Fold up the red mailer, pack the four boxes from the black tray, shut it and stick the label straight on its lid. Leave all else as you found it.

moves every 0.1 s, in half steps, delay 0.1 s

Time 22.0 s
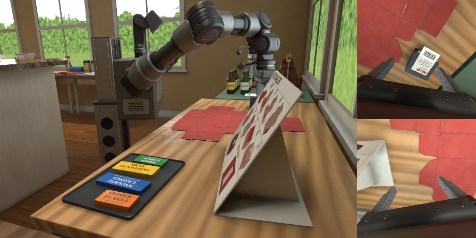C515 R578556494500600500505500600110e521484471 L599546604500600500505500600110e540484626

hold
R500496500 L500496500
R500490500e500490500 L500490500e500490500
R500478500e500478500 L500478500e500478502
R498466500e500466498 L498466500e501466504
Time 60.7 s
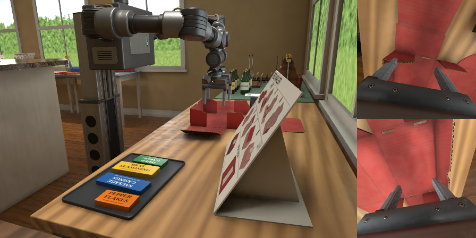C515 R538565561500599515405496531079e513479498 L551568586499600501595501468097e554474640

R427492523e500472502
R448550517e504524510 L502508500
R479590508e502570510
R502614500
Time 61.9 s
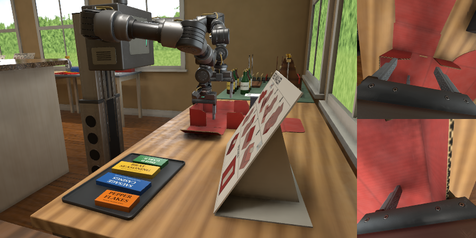C515 R530587563503599514405498531079e513494501 L556565584501600500595499468097e554472639

L598504471e497496458
L596504471e496498452
L591504472
L562502481
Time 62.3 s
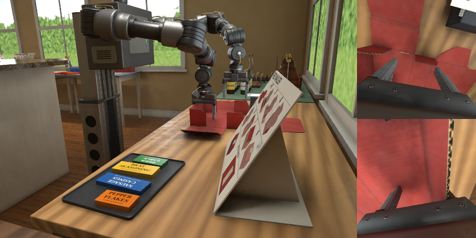C515 R530587563503599513405498531079e513493501 L574566578500600500595500468097e553472630

hold
L508502499
hold
hold
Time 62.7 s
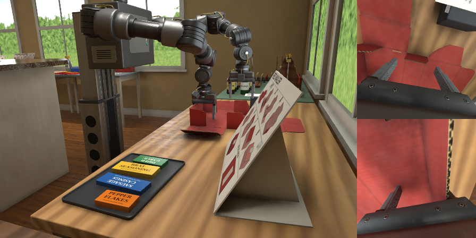C515 R530587563503599513405499531079e513493501 L577566577501600500595499468097e553472627

hold
hold
L508506501
L508508501
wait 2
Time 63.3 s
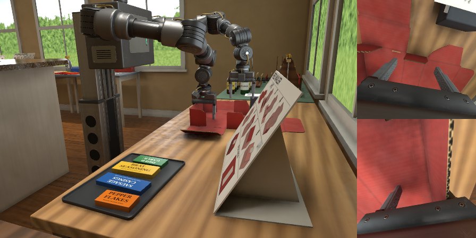C515 R530587563503599513405499531079e513493501 L578566577501600500595499468097e553472627

hold
L506532499
L506560501
L500578502500500502500
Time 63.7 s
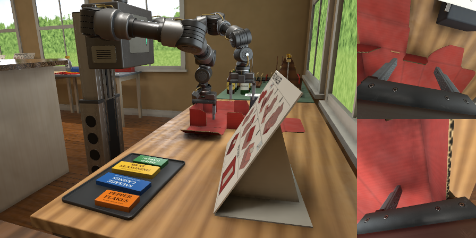C515 R530587563503599513405499531079e513493501 L578571578501600500595499468097e553476626

L496572503
L489548506
L485516507
L483490507
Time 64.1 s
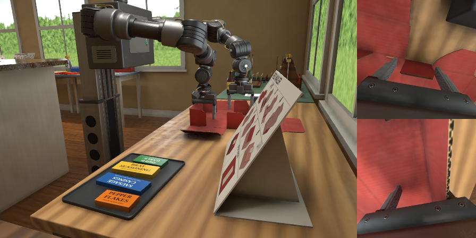C515 R530587563503599513405499531079e513493501 L576580578500600500595500468097e553482627

L485480505
L479476506
L475474506
L467472510
